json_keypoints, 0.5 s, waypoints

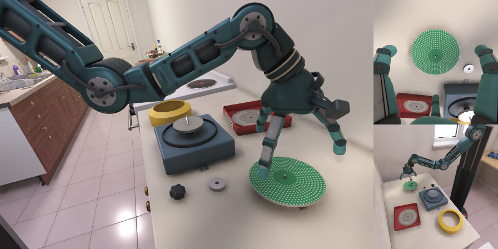R 438 -407 1010, 0 1 -100, -50 86 0, 148, tips 0 -91 148, 79 46 149, -79 46 149. Base. Camera 82 -537 1263, 57 69 -45, 71 -69 -15
{"arm": {"points": [437.8, -407.6, 1129.7, 480.2, -479.4, 1009.3, 395.6, -334.5, 1010.1], "thumb": [0.0, -91.2, 148.2], "index": [79.2, 45.7, 148.7], "middle": [-79.3, 45.8, 148.8]}, "base": [0.0, 0.0, 0.000]}

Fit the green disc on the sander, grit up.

{"arm": {"points": [436.3, -410.9, 1072.2, 473.2, -486.2, 952.1, 398.9, -335.7, 952.2], "thumb": [0.0, -89.6, 149.3], "index": [77.2, 44.6, 149.7], "middle": [-77.3, 44.6, 149.8]}}
